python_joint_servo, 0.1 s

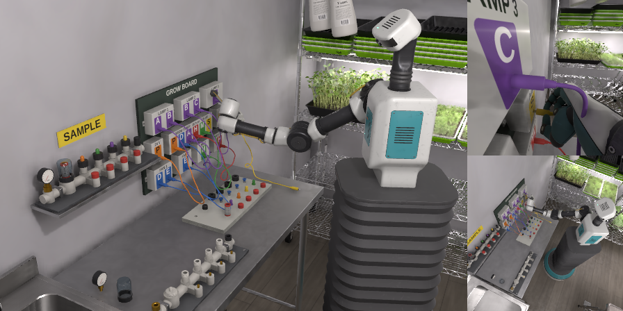R joints 46 18 53 -43 -88 122, 568 -564 217, 42 -44 -79, -59 -80 14, 0, tips 13 35 106, 19 56 108, 6 45 62, -10 43 56, -22 42 51. Torso joints 430. Base. Camera 401 1496 975, 6 -91 -40, -100 -7 0
arm.servo_j([0.808, 0.321, 0.921, -0.745, -1.531, 2.122])
arm.gripper.move(0.000)
arm.move_thumb(0.013, 0.035, 0.106)
arm.move_index(0.019, 0.056, 0.108)
arm.move_middle(0.006, 0.045, 0.062)
arm.move_ring(-0.010, 0.043, 0.056)
arm.move_little(-0.022, 0.042, 0.051)
torso.move(0.430)
base.move(0.000, 0.000, 0.000)

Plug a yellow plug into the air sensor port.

arm.servo_j([0.834, 0.308, 0.887, -0.771, -1.538, 2.150])
arm.move_thumb(0.020, 0.058, 0.091)
arm.move_index(0.025, 0.033, 0.088)
